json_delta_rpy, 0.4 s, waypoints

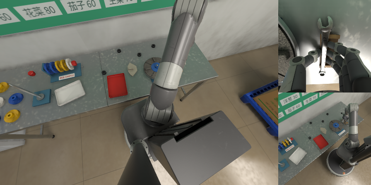R 394 -460 26, -1 -7 -100, -16 -98 7, 14, tips 0 -22 175, 30 17 178, 0 15 177, -30 14 177. Base. Camera -7 131 806, 36 -17 -92, -44 -90 0

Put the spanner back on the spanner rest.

{"arm": {"position": {"x": -0.1, "y": 0.4, "z": -1.2}, "grip": 0.22, "thumb": {"thumb_x": 0.0, "thumb_y": -9.9, "thumb_z": 0.0}, "index": {"index_x": 0.0, "index_y": 11.9, "index_z": 0.5}, "middle": {"middle_x": 0.0, "middle_y": 11.9, "middle_z": 0.5}, "ring": {"ring_x": 0.0, "ring_y": 15.0, "ring_z": 0.4}}, "base": {"forward": 0.2, "left": 0.0, "turn_left": 0.0}}
